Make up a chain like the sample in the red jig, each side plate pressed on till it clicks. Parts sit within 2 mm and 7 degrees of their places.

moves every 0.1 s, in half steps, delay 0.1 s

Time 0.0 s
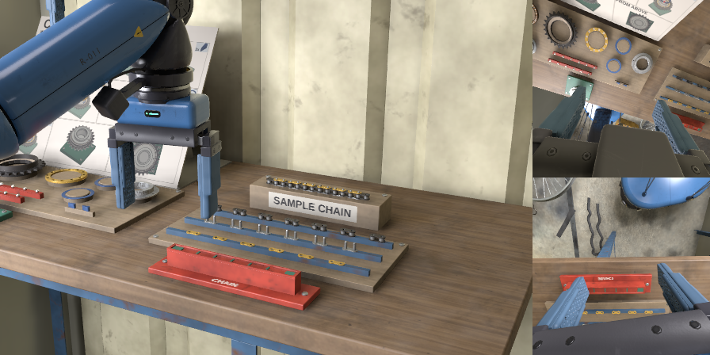C518 R471576450500600500404500529094e419542395 L429535541500600500596500471094e375502487

hold
B503500500
B509498500
B516497500
B518497500
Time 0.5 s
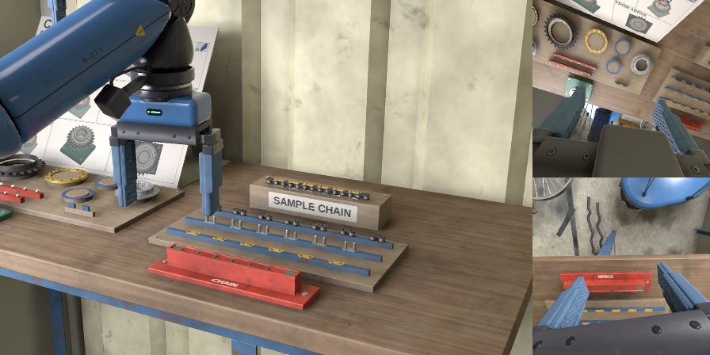C518 R472575452500600500404500529094e419542396 L429535542500600500596500471094e376502488

B515498500
hold
hold
hold
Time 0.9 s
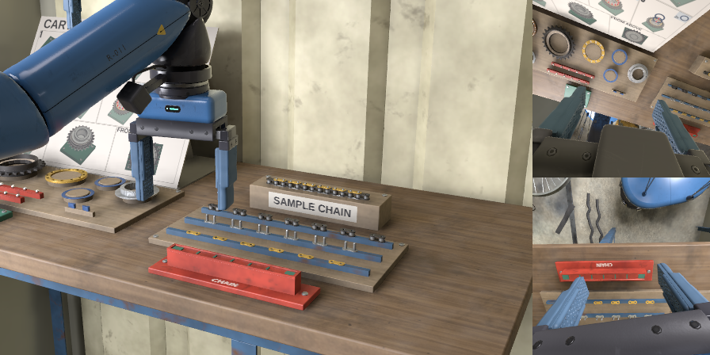C518 R475577459500600499404500529094e422542402 L433536549500600499596500471094e379502494

hold
hold
hold
hold
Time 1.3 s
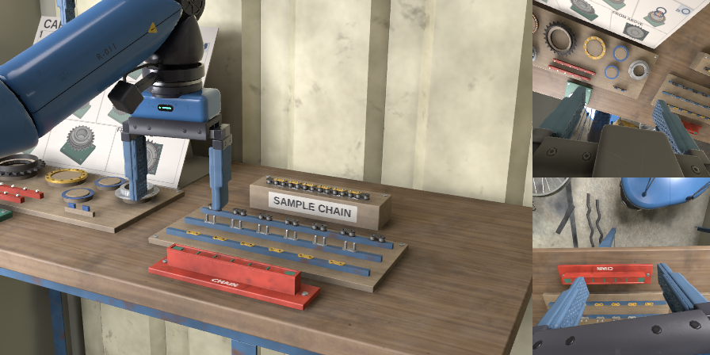C518 R474576456500600500404500529094e422542401 L431535546500600500596500471094e378502493

hold
hold
hold
R515502503500484500460
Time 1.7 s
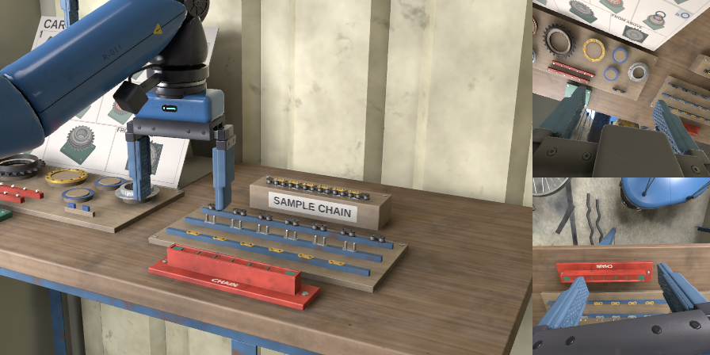C518 R474576457500600500404500529094e422542401 L432535548500600500596500471094e379502494

R535508516500470500460
R551514526500466500460
R560516531500464500500
R562516530500464500460
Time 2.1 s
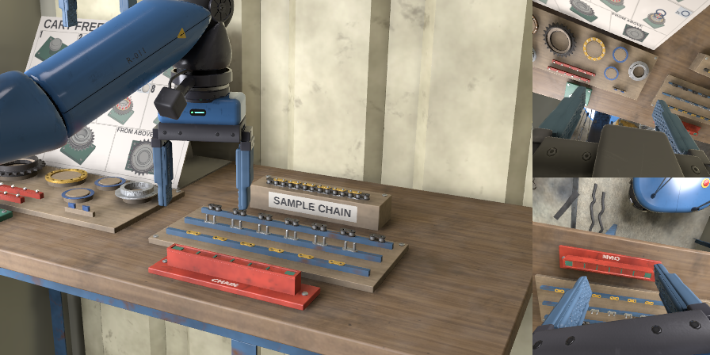C518 R483578461500600500400500507079e426542406 L432535547500600500596500471094e379502493

R558516525502464499460
R556516522500464497460
R554516523500466497474
R555518525500466500500
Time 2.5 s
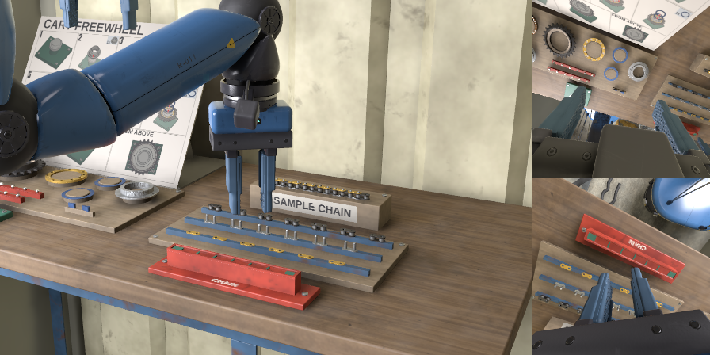C518 R496582466500600500402500479021e436542415 L432535547500600500596500471094e379502494

R554520526500464500500
R554520526502464499500
R551520523502464499500
R547520521499464498500
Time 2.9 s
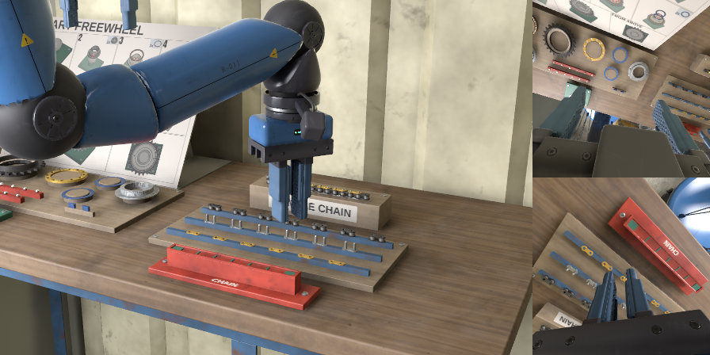C518 R508587472500600500412500453017e445540422 L432535548500600500596500471094e379502493

R546520520499466498500
R546522520502466499500
R543522519502464499500
R538520519502464499500
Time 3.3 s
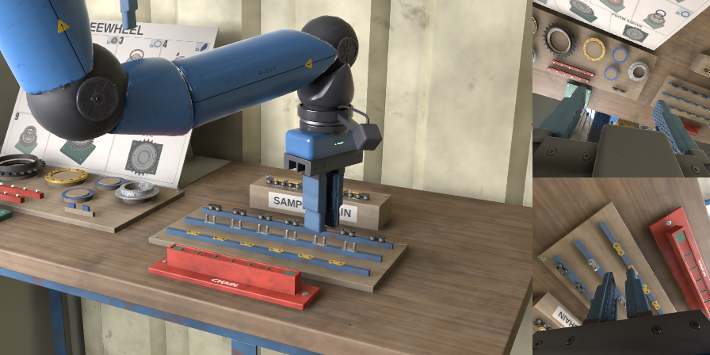C518 R519592476500600500428500431017e454536428 L432535547500600500596500471094e379502493

R534518517500466500500
R527514512500466500500
R518510506502468499500
R507504502502480499500
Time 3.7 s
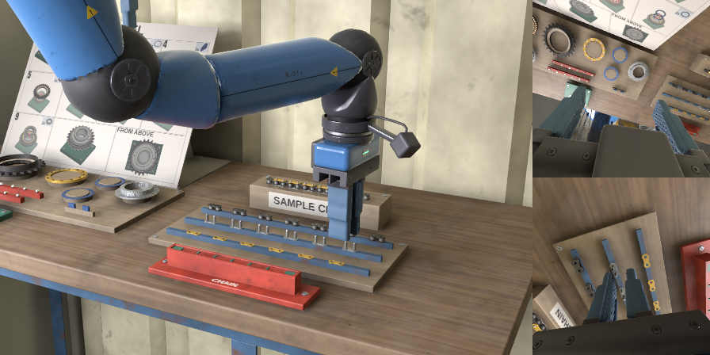C518 R526596479499600500449500414017e461533432 L432535548500600500596500471094e379502493

R501500502
hold
hold
R501500504499498498500
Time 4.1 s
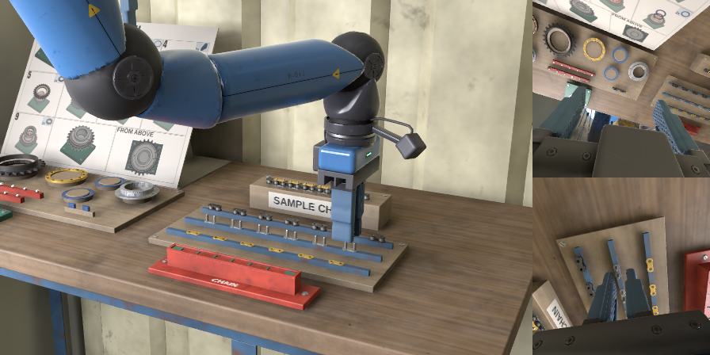C518 R526596480500600501454500411017e462532433 L432535547500600500596500471094e379502493

R502504509499494498500
R502512506500496500500
R500518500
R499514498
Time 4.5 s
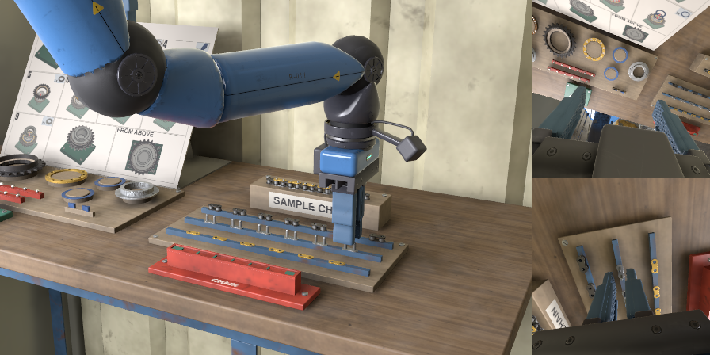C518 R527598481500600500456500410017e462532433 L432535548500600500596500471094e379502493

R499508498
hold
hold
R500500500500500500484
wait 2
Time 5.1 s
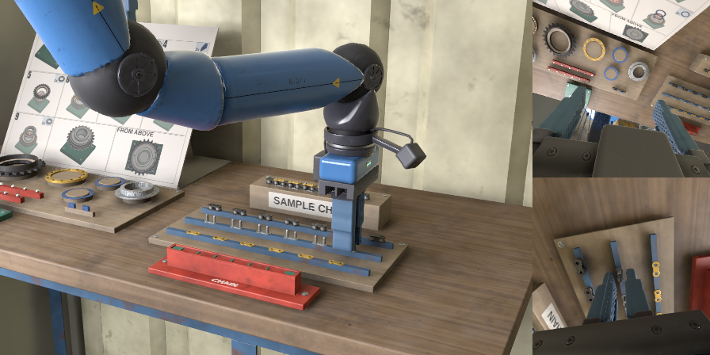C518 R527600481500600500456500410017e463532434 L432535548500600500596500471094e379502493

hold
hold
hold
hold
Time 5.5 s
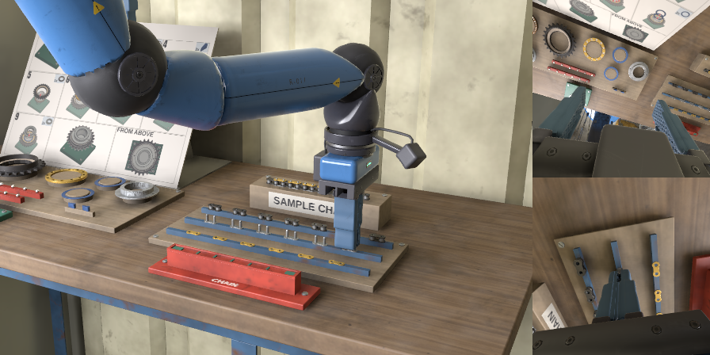C518 R527600481500600500456500410003e463532434 L432535547500600500596500471094e379502493

hold
R498486501
R495472497
R482472481501500502500
R464478464502500503500
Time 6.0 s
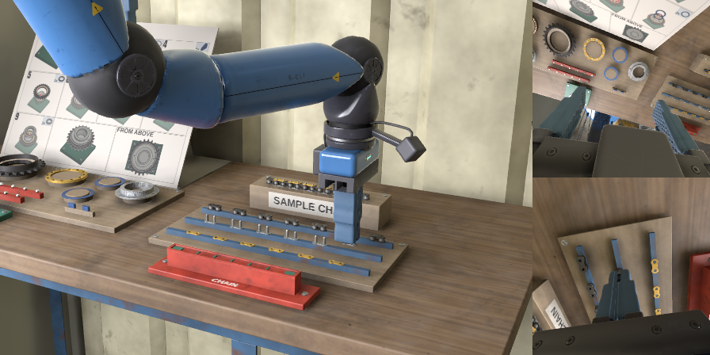C518 R526597481500600500456500410003e462532433 L432535548500600500596500471094e379502493

R450482450502500506500
R443484441502500506500
R440488440502500506500
R441494442502500506500
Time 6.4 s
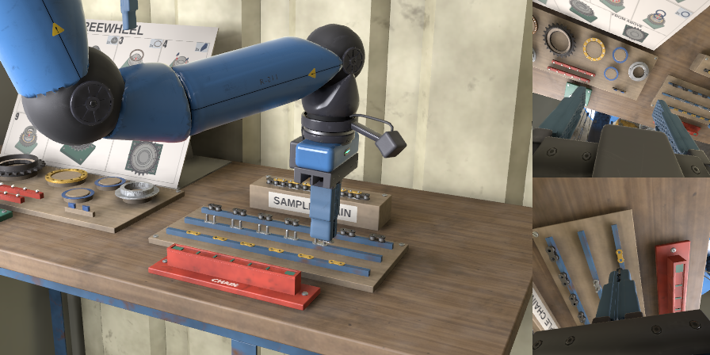C518 R516593471497600502456501410003e452538424 L432535548500600500596500471094e379502493

R448500447502500506500
R454504455501500504500
R468504469
R482504484500500503500
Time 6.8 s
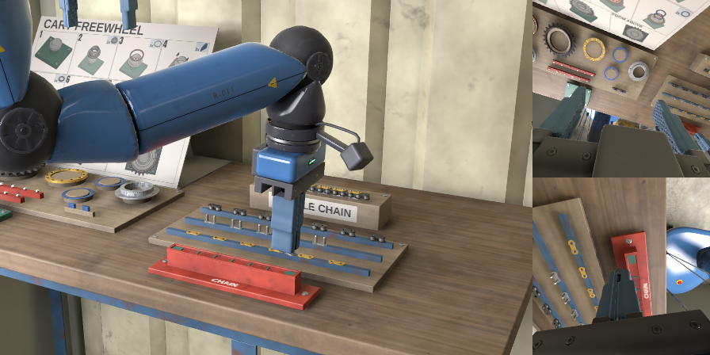C518 R504592459494600504456501410003e440541415 L432535547500600500596500471094e379502493

R493502491
hold
R500500500
hold
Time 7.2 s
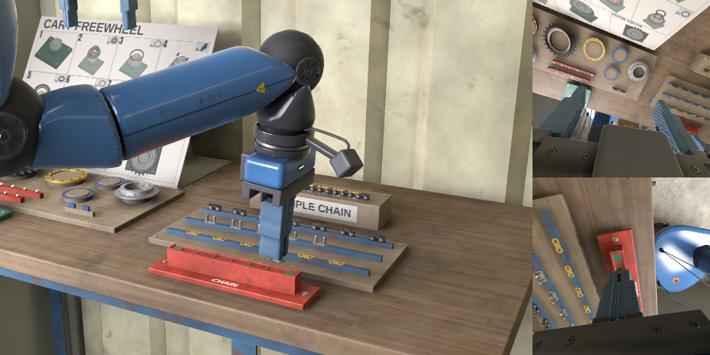C518 R502593457493600504456500410003e438541414 L432535548500600500596500471094e379502493

R500500500
R500510500
R498518501
R498516501
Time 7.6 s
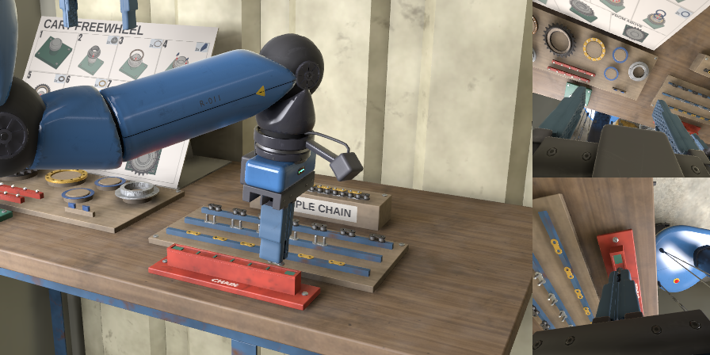C518 R502595457493600504456500410003e438541414 L432535547500600500596500471094e379502493

R500508500
R502504499
hold
R502500499
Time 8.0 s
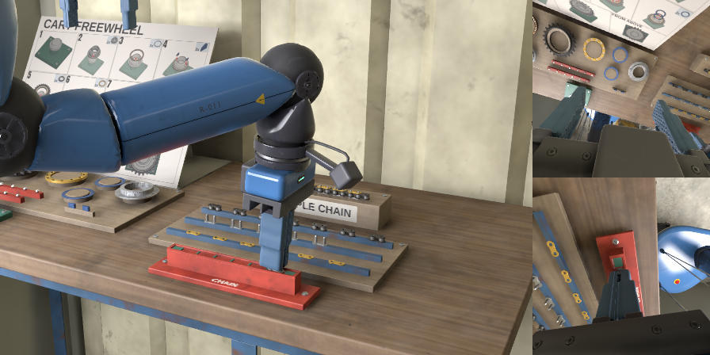C518 R502597457493600504456500410003e437541414 L432535548500600500596500471094e379502493

R503500498500502500513
hold
R502500499500500500500
hold
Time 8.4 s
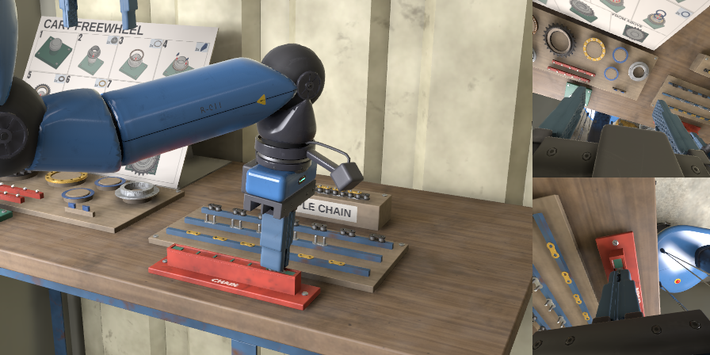C518 R502597457492600504455500411004e438541414 L432535548500600500596500471094e379502493

hold
hold
hold
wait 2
R500486500
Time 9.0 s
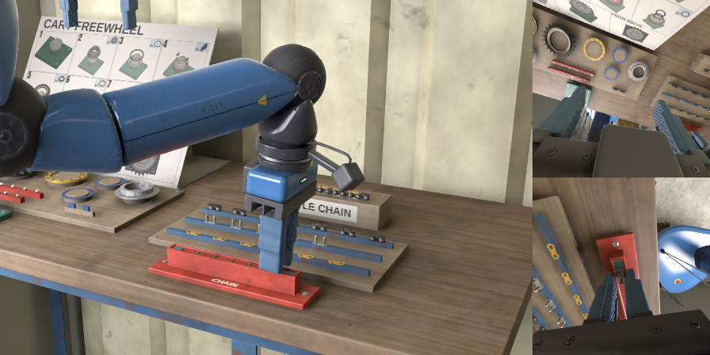C518 R502597457492600504455500411016e438541414 L432535547500600500596500471094e379502493

R502474503
R514478530499500498500
R527490560496500495500
R538502580497498492500
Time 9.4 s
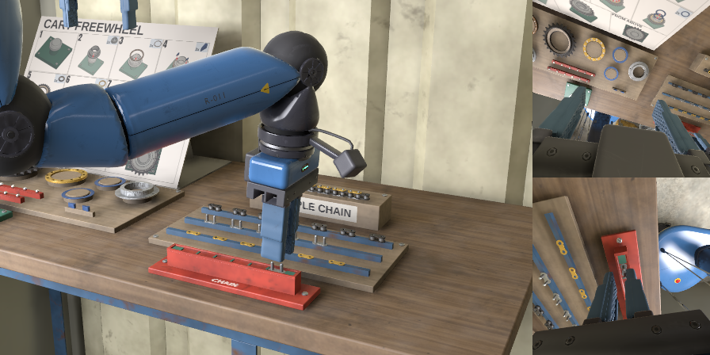C518 R504593460493600504455500411016e440541415 L432535547500600500596500471094e379502493

R544508591498498494500
R541512587498500494500
R535514577498500494500
R525512551499500496500
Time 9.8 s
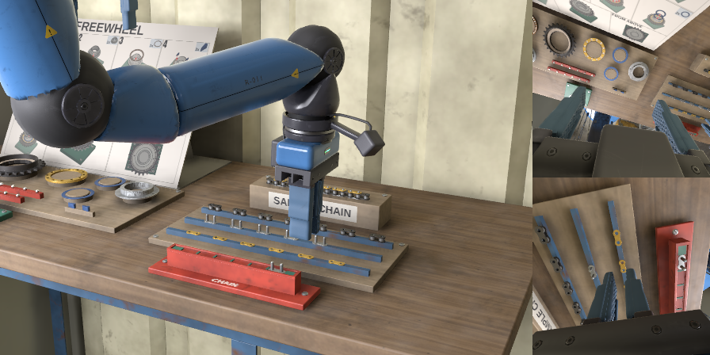C518 R513595478498600501456500410016e452537427 L432535548500600500596500471094e379502493

R513506526500500497500
R503502510
hold
hold
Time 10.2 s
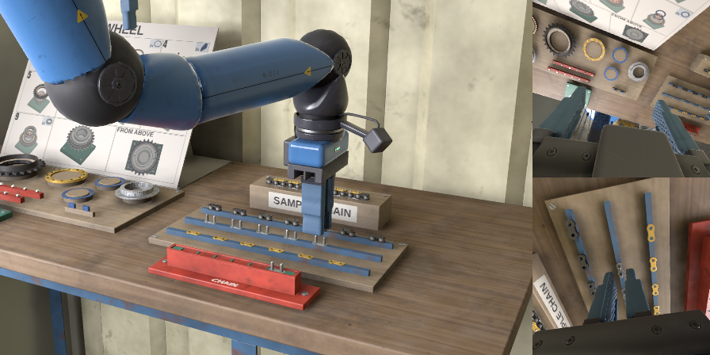C518 R517597486500600500456500410016e457534433 L432535548500600500596500471094e379502493

hold
R502512499
R502522499
R500516500
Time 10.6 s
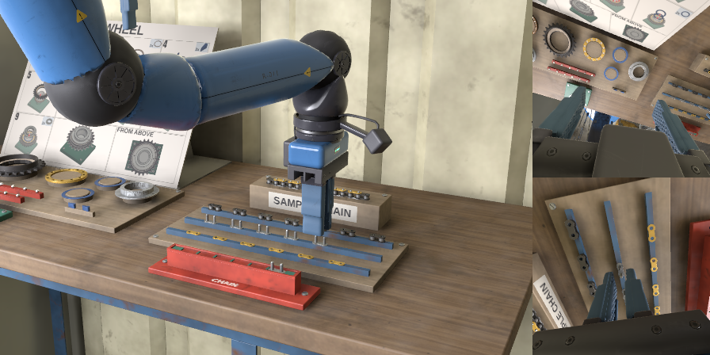C518 R517598486500600500456500410016e457534433 L432535548500600500596500471094e379502493

R500506500
hold
hold
R499500498500500500484
hold
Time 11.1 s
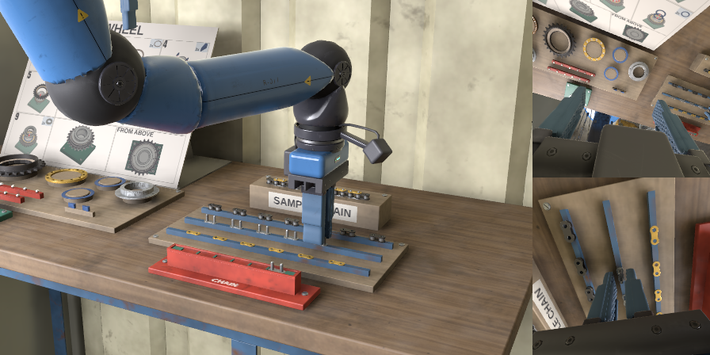C518 R517600486500600500456500410016e457534433 L432535547500600500596500471094e379502493

R500500500
hold
hold
hold
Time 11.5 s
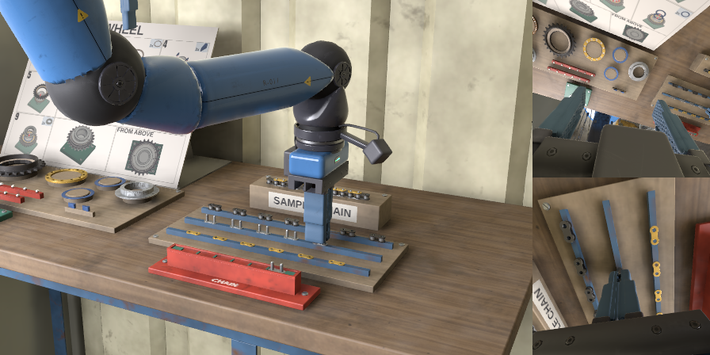C518 R517600486500600500456500410003e457534433 L432535548500600500596500471094e379502493

hold
hold
R500486500
R496472495
R479472473501500502500
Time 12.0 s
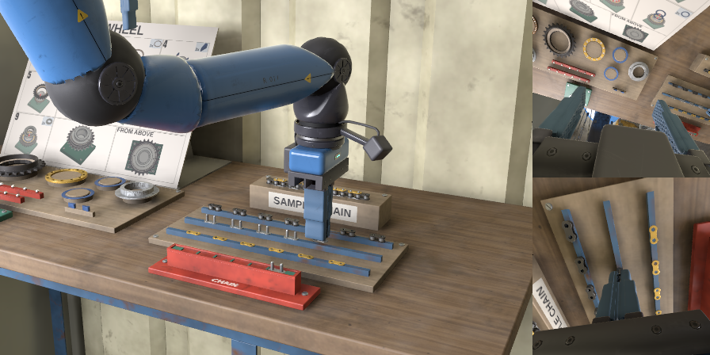C518 R517598486500600500456500410003e457534433 L432535548500600500596500471094e379502493

R458478447502500503500
R442484426502500506500
R436492416502500509500
R438500419503500508500
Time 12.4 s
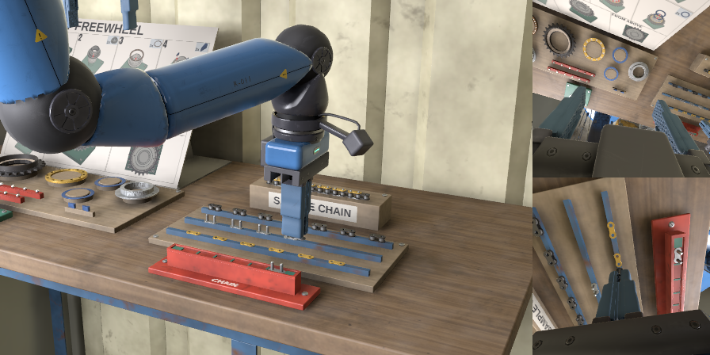C518 R507594474497600502456501410003e448539424 L432535548500600500596500471094e379502494

R445506431502500506500
R463508453501500504500
R480506475
R491504489500500503500
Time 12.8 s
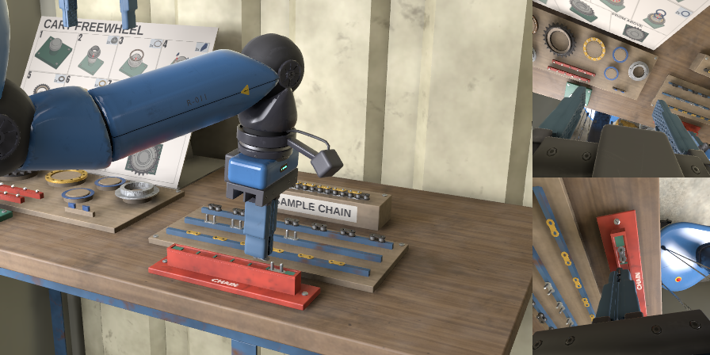C518 R496595461493600504456501410003e435542413 L432535547500600500596500471094e379502493

hold
hold
hold
R500504500
R500510500
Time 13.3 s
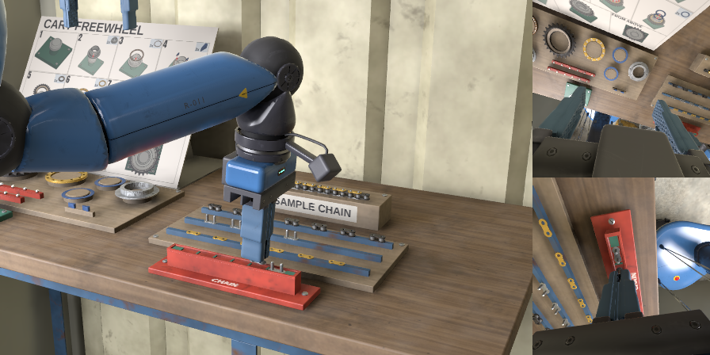C518 R496595460492600504456500410003e435542412 L432535548500600500596500471094e379502493

R502508499
R502504499
R502500499
R503500498500500500513
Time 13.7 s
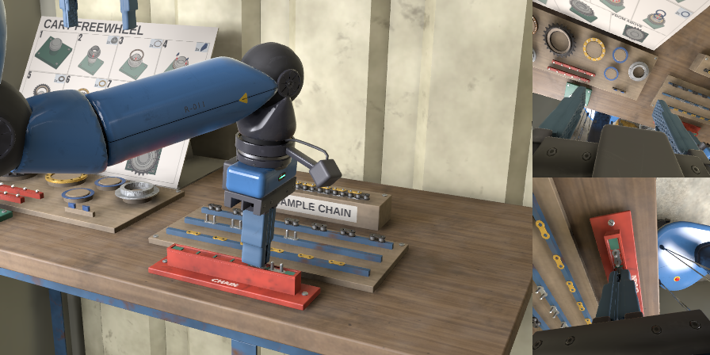C518 R496597460492600504456500410003e435542412 L432535548500600500596500471094e379502493

hold
hold
hold
hold
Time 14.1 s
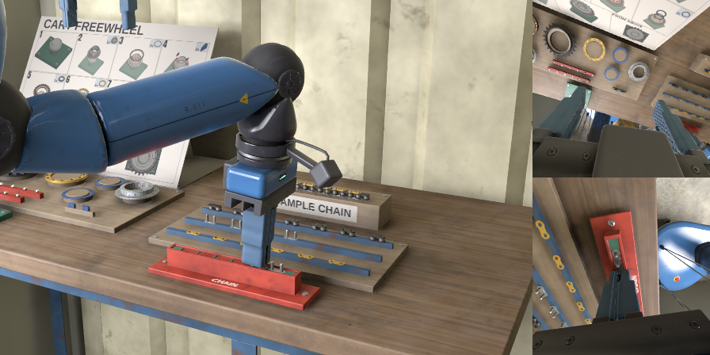C518 R496597460492600504456500410003e435542413 L432535548500600500596500471094e379502493

hold
R500498500
hold
hold
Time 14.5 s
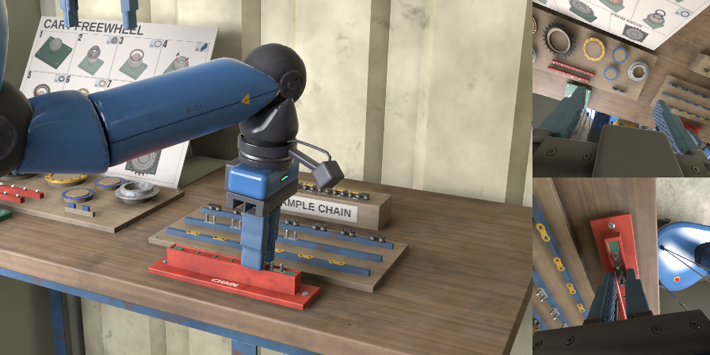C518 R497597459492600504456500410016e435542413 L432535547500600500596500471094e379502493

hold
hold
R500486500
R501474504
